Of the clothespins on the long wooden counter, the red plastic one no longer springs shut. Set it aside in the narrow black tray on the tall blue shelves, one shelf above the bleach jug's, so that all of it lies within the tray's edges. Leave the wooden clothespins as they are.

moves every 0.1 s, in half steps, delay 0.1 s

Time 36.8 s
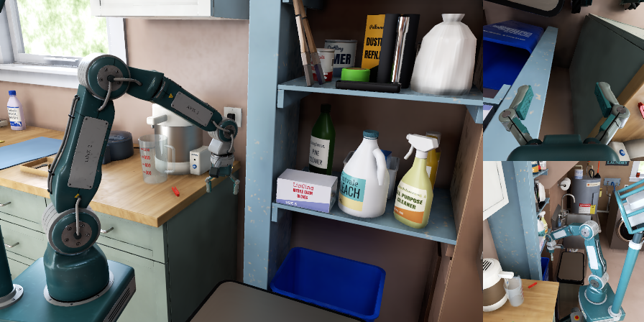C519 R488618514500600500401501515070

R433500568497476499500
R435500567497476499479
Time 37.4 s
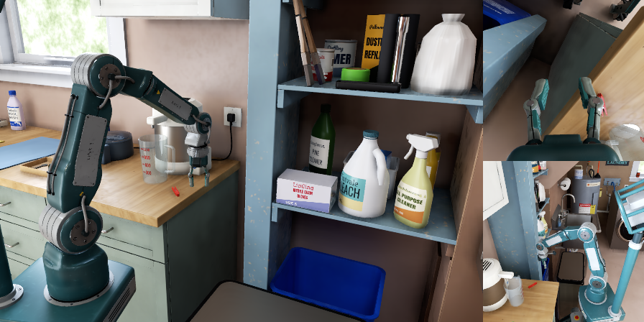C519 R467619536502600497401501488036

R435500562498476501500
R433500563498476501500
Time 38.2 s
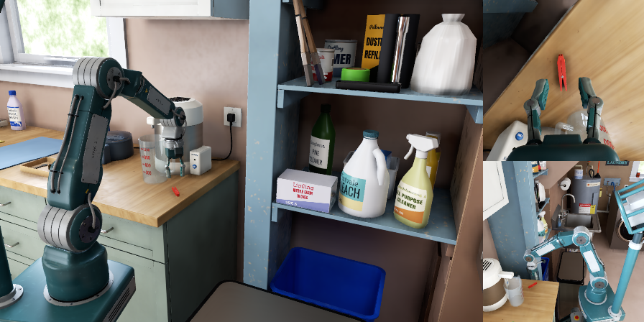C519 R446620557503600493407500463036

hold
hold
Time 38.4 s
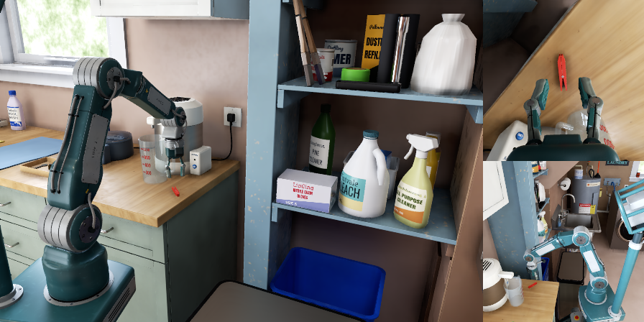C519 R446620557503600494407500463036

R501496495
R501494495
hold
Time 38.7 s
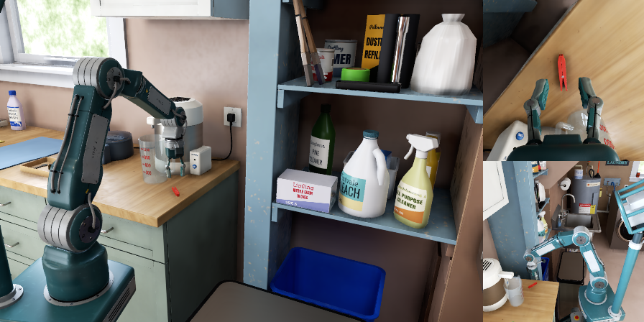C519 R446620557503600494407500463036

hold
hold
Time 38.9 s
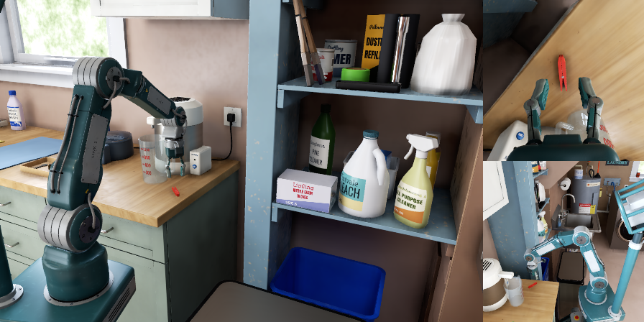C519 R446619557503600494407500463036

R501526497500498500500
R503556498
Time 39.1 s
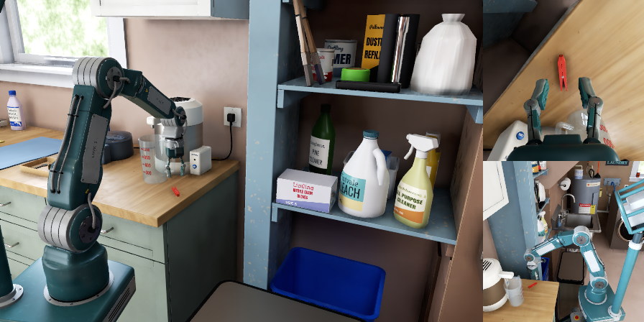C519 R446620557503600494407500463036

R503564498500498500500
R503554498500498500500
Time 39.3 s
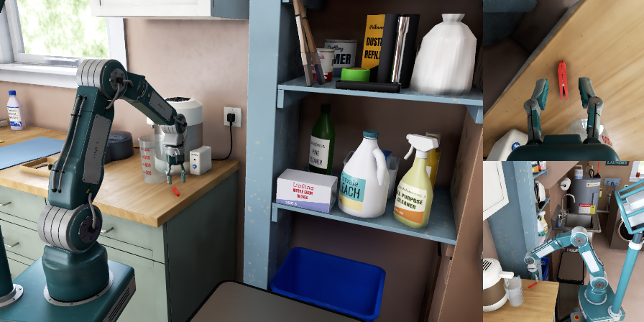C519 R447627557503600493407500462036

R501542497
R501530497
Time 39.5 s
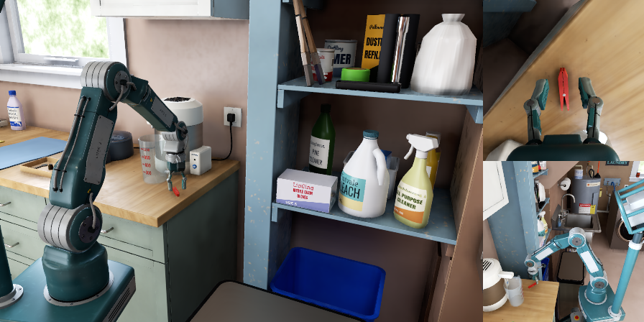C519 R447633557503600493408500461036

R501514497
hold
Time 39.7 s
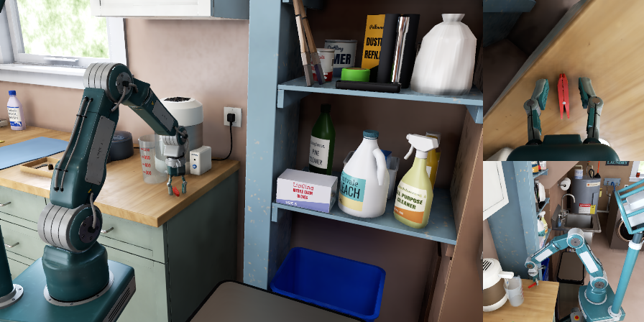C519 R447636557503600493408500461036

hold
R499496498500500500464
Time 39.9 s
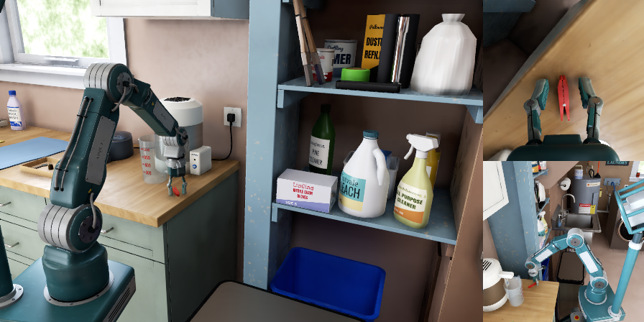C519 R447636557503600493408500461036

hold
hold
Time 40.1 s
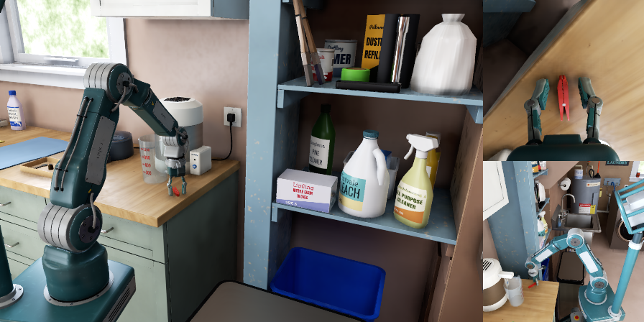C519 R447636557503600493408500461031

hold
hold
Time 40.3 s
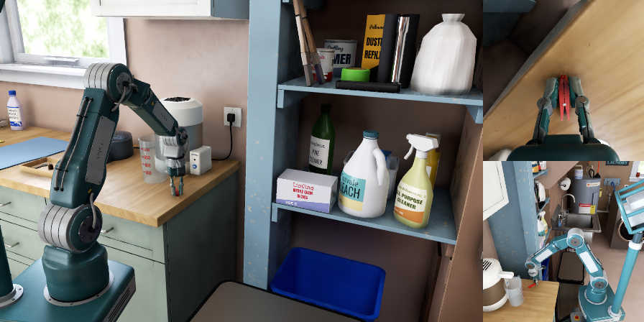C519 R447636557503600493408500461012

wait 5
R500498500
hold
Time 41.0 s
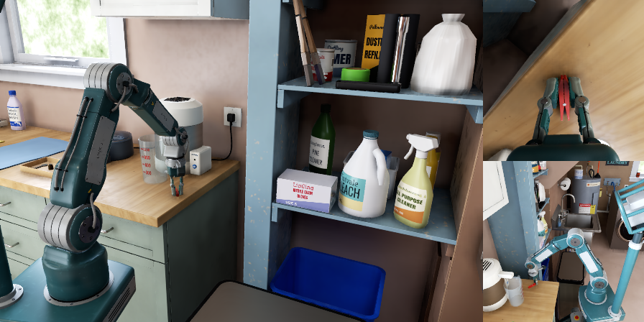C519 R447636557503600493408500461012

hold
hold
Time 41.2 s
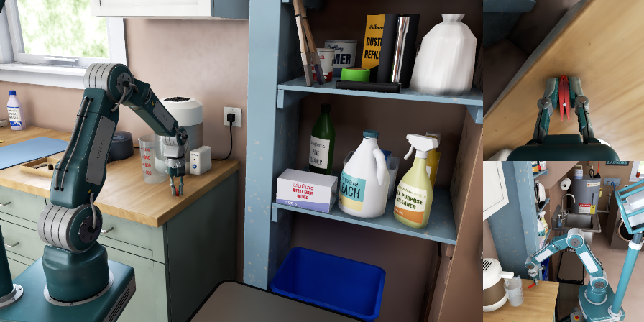C519 R447636557503600493408500461012

R502462496
R508424493501498497500
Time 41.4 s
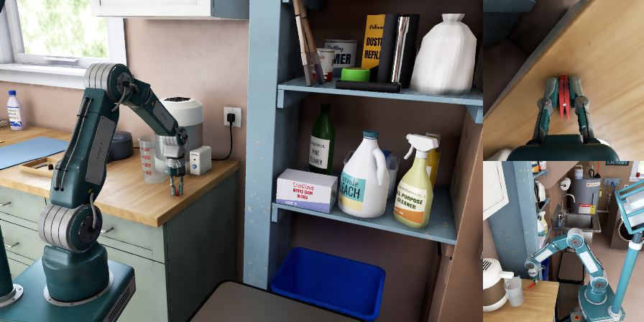C519 R447636557503600493408500461012

R521408485501494495500
R537414476499492491500
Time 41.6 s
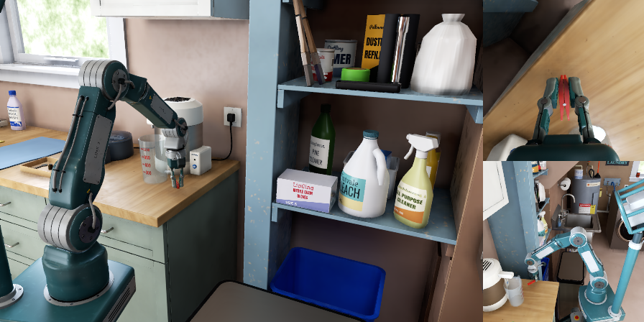C519 R448626556504600494408501460012

R556420465498490485500
R567426456499488482500
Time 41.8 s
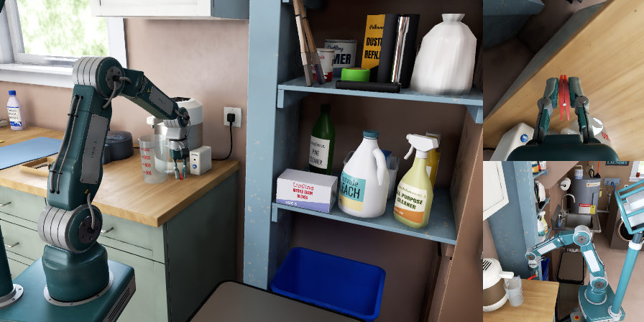C519 R453617554508599494410505457012

R574430452499486479500
R574432452498486478500
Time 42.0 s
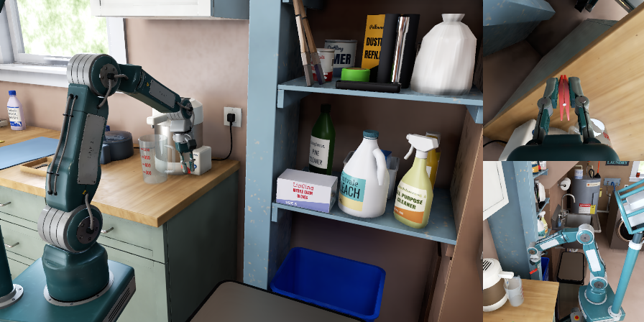C519 R460610549515599494412511453012

R575432451500486477500
R574432452500486477500
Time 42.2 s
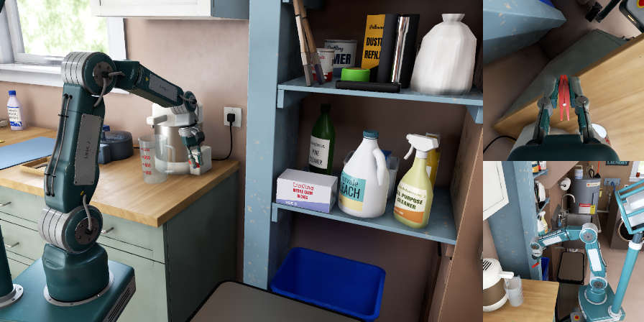C519 R468603543524597495416518449012

R575432451498486478500
R574434452498488478500
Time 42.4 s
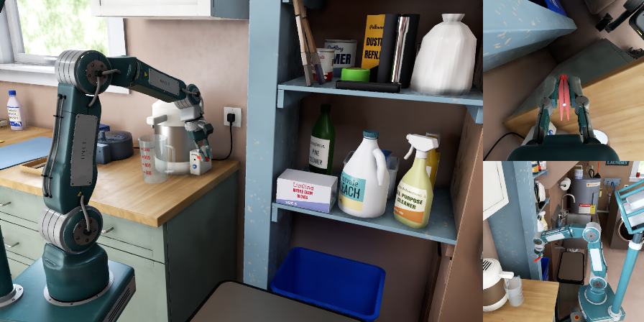C519 R476596538532595497421525444012

R575432451497488476500
R574432452499486475500
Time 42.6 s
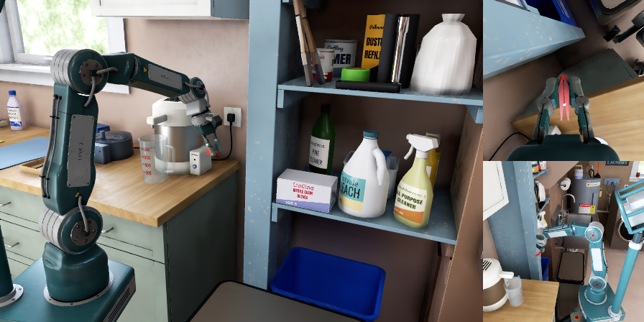C519 R484589533539592497425530441012

R575432451500486477500
R574432452498488478500
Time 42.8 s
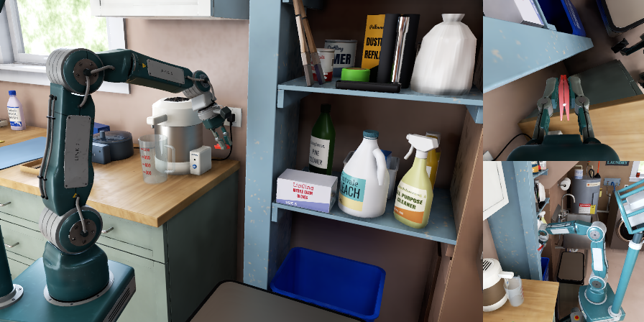C519 R492581528547588500432536437012

R575432453497488476500
R575430453499488475500
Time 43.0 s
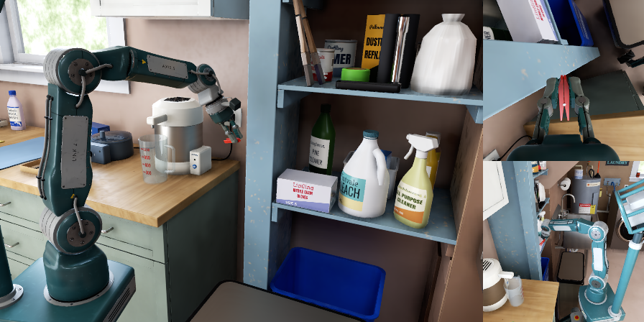C519 R500574523554584501438541434012

R574430452499488475500
R573432454497488476500
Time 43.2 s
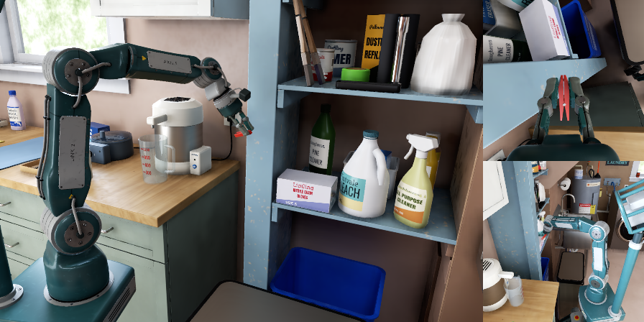C519 R508567518561579503445546431012

R576432455499488475500
R576432455499488475500
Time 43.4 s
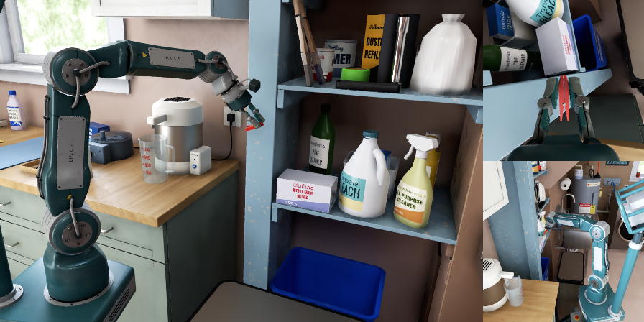C519 R516560513568573505452550428012

R576430455499488475500
R576430455499490475500
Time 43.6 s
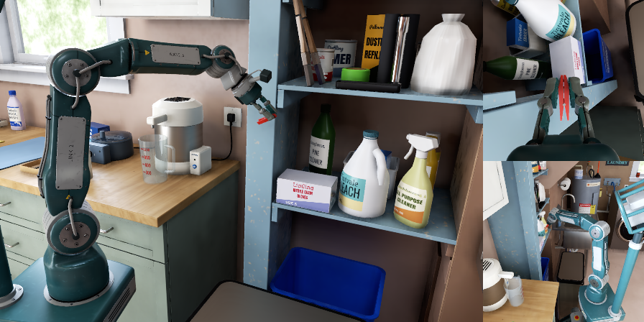C519 R524553508574567508460553425012

R576430455499490475500
R576430455498490473500
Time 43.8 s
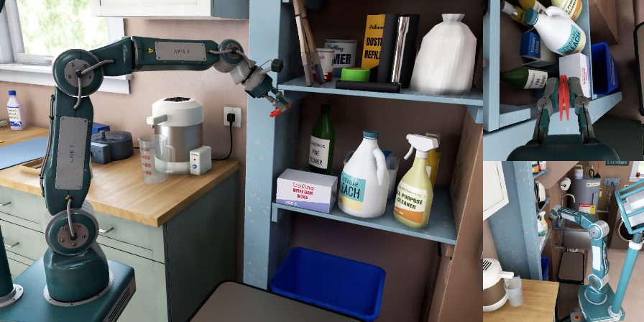C519 R533545503579561511467556424012

R576430455498492473500
R574432456498492473500
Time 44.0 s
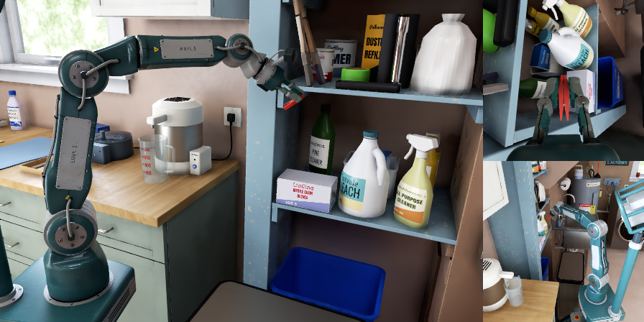C519 R541538498584553513476558422012

R576430455500492472500
R575430453500494472500
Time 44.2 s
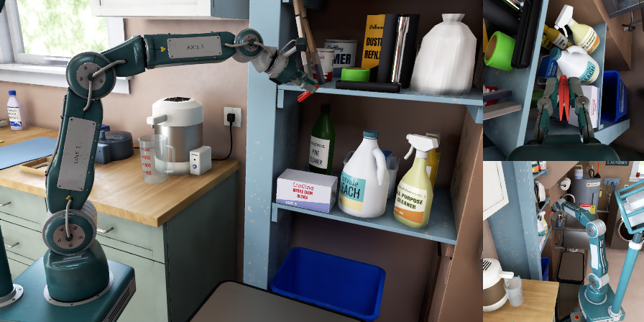C519 R549531494588545515484559421012

R575430453500494472500
R568436457500494472500
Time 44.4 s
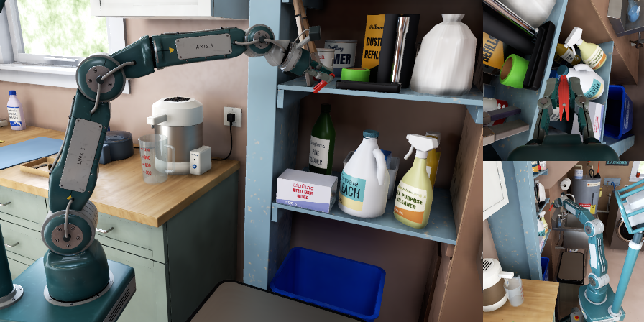C519 R557524489592536517491560421012

R541460471
R513484490500500493500
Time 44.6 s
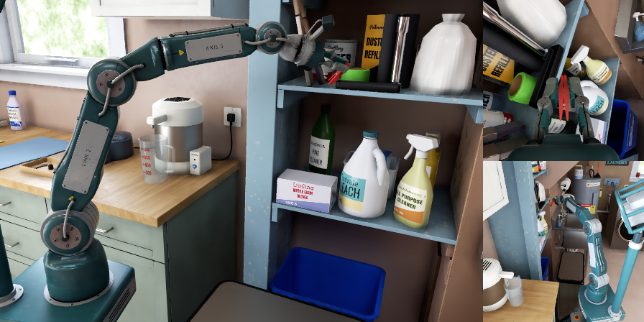C519 R564518484594528519498560420012

R498494501
R496496500
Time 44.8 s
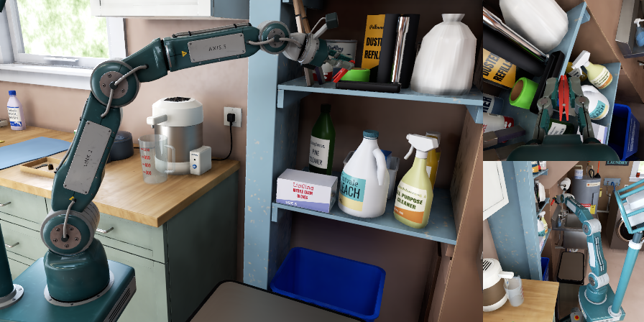C519 R565517484595527519499560420012

R499496505
R511490535496500500500
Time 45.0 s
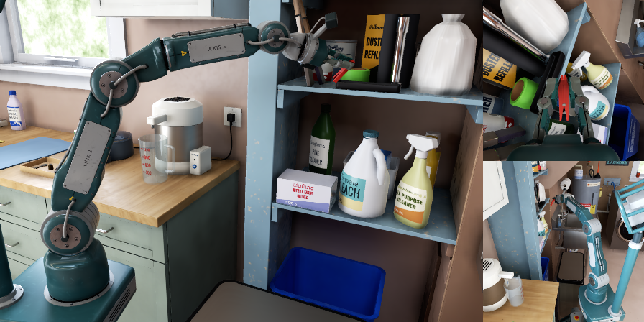C519 R565517484595526519499560420012

R525482566492502502500
R533482578490502503500
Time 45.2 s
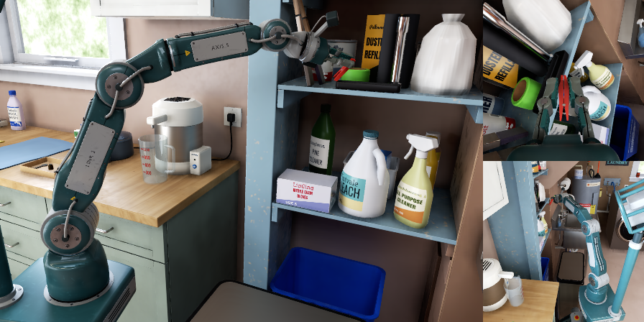C519 R567516489594527518499559419012

R533486576491502501500
R529496564
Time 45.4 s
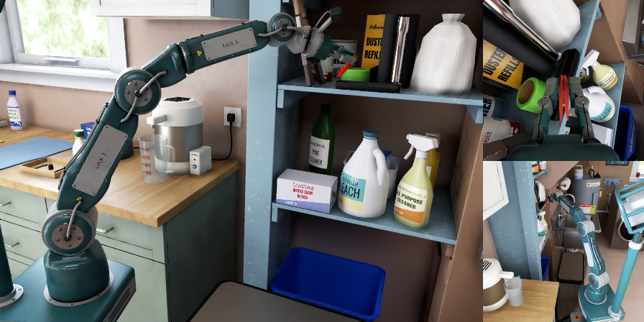C519 R571514497594530516497556417012

R523508551
R515518533500500500500
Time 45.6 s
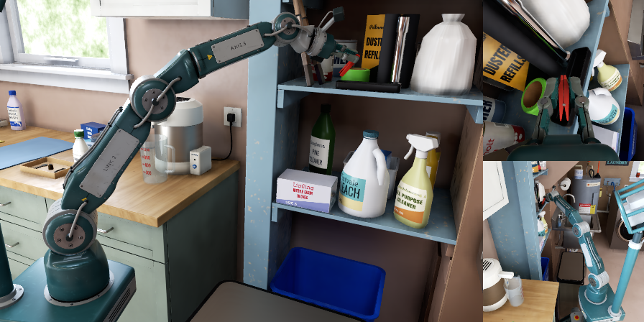C519 R574515504594529515497554416012

R508526518
R505526509
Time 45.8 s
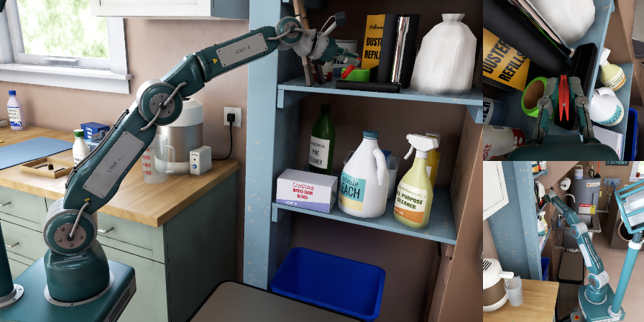C519 R576517507594530515496554416012

R505522504
R508514502
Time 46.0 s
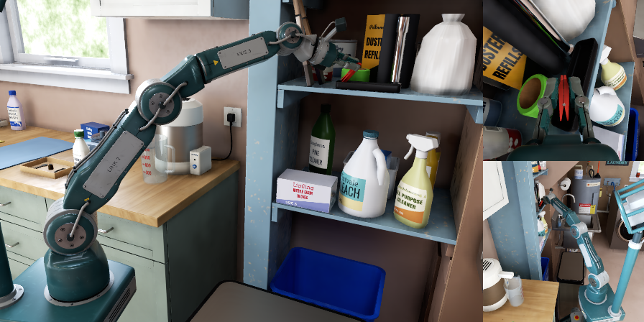C519 R577521508594530515496554416012

R513510502
R518508503
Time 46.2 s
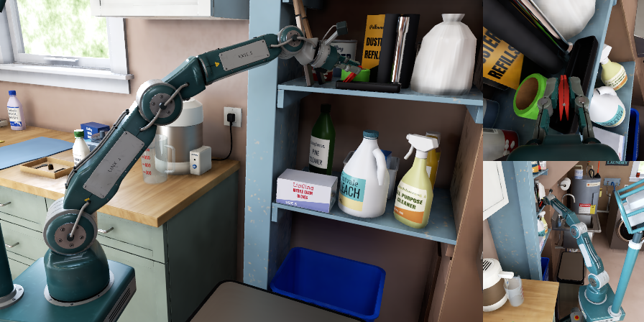C519 R578522509594529515497554416012

R519510505
R518514508
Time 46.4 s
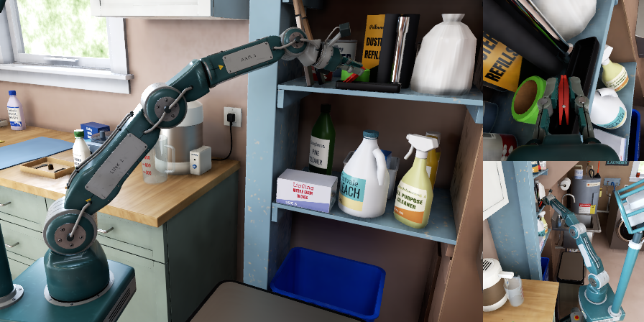C519 R580523509594529515497555416012

R517514509
R515516510
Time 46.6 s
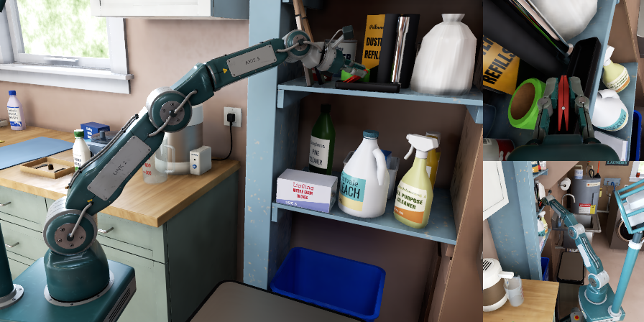C519 R582525510594530515496555416012

R513514506
R507508503
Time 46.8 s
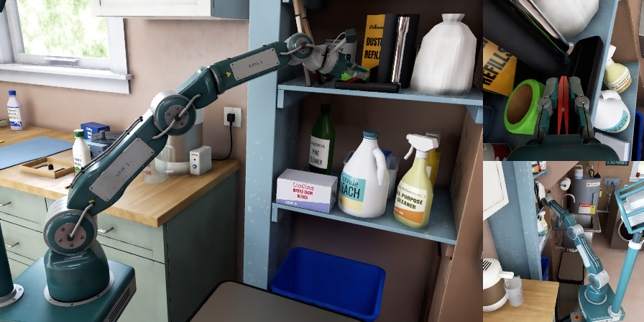C519 R584526511594530515496555416012

R500502500
hold
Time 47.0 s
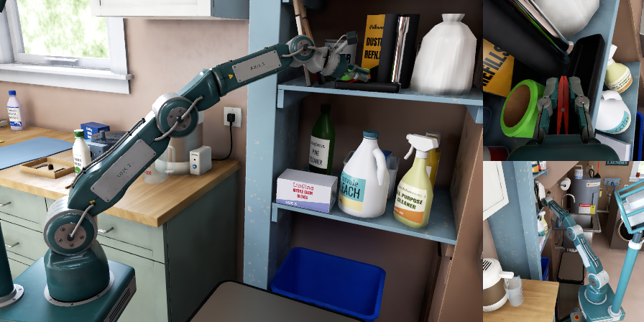C519 R585527511594530515496555416012

hold
R497498499499500498510
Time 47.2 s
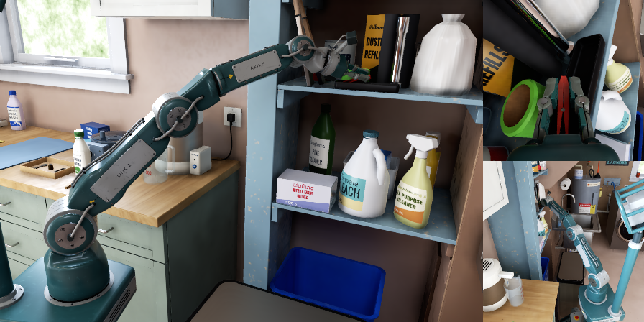C519 R585527512594530515496555416012

R497498499499500498509
R496494498
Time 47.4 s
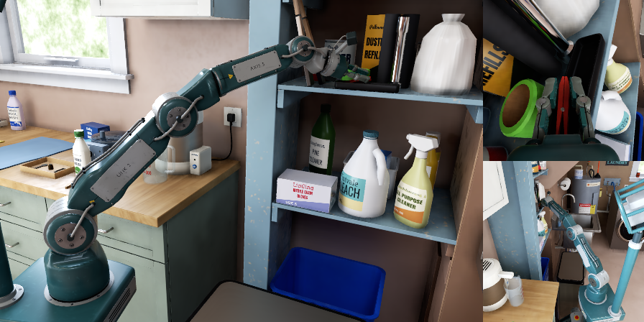C519 R585528512594529515497554416020

hold
R492486491
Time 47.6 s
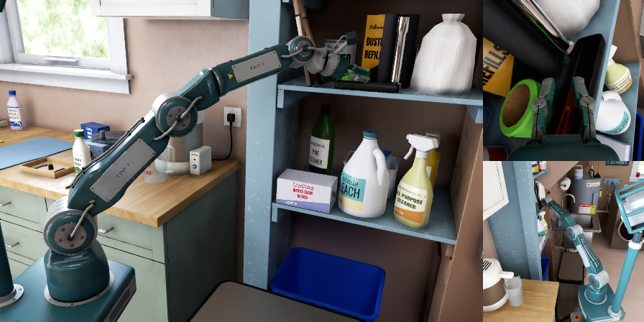C519 R585527512594529515497554416021

R484470481
R471460466500500500508
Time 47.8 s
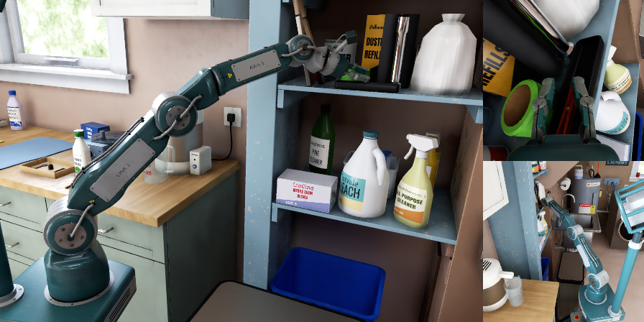C519 R584526511594529515497554416021

R455464452
R441472440500500500527
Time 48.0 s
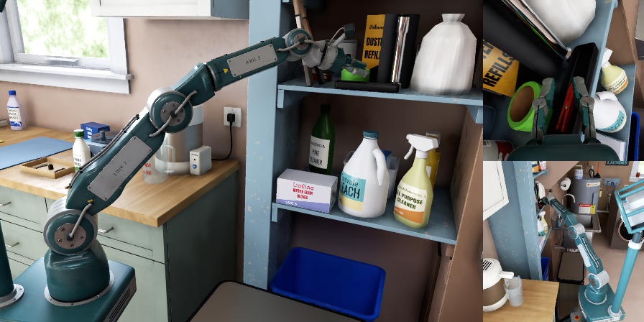C519 R581522507594529515497554416024

R430480430
R427486425501500502532
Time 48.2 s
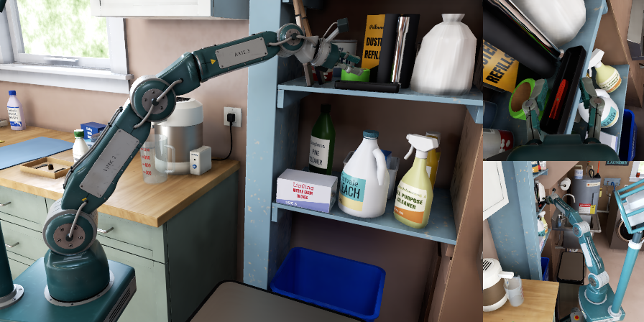C519 R575520500595529515497554416046

R426490423
R441494440
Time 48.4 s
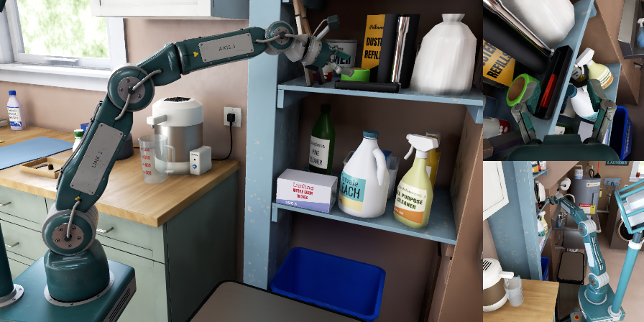C519 R567519492594529515497555416061

R468494470
hold
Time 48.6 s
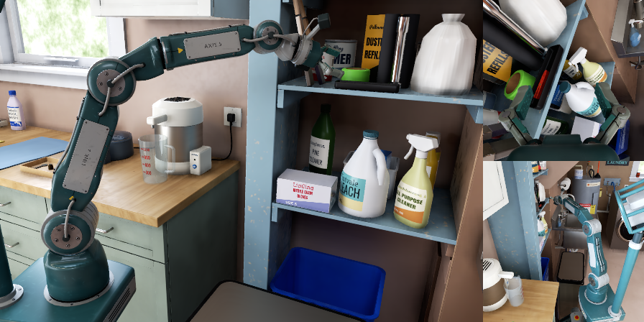C519 R561518486594529515497555416070

hold
R500498500
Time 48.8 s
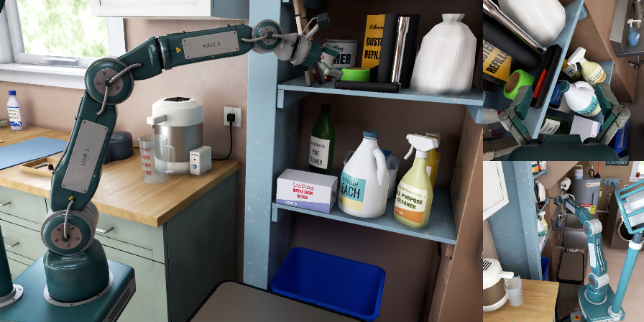C519 R561518486594529515497554416070

hold
hold
hold
